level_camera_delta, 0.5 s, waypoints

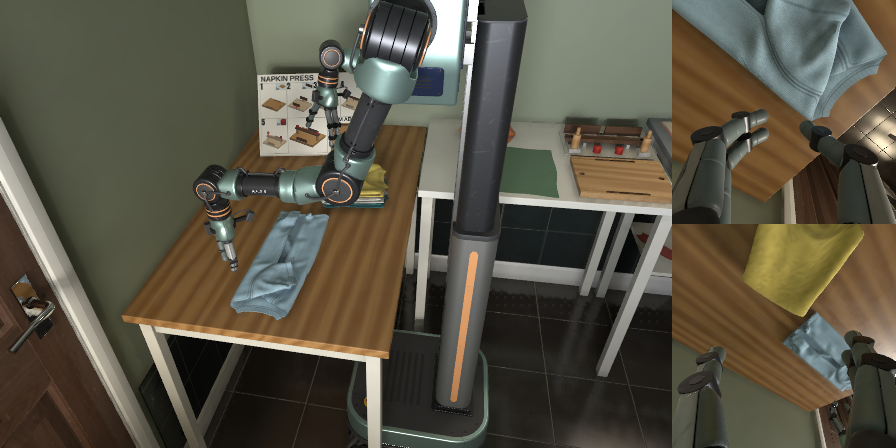R -81 712 1415, -18 98 -7, 56 4 -83, 126, tips 0 -75 146, 12 74 147, -12 74 146. L -316 858 1004, 1 100 0, 40 -1 -92, 34, tips 0 26 145, 12 -25 146, -12 -25 147. Base. Camera 1740, -3 60 80, 100 5 0

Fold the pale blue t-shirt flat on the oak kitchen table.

R502496504501492501500t500500500i500500500m500500500 L495499501500502501500t500500500i500500500m500500500 B500500500
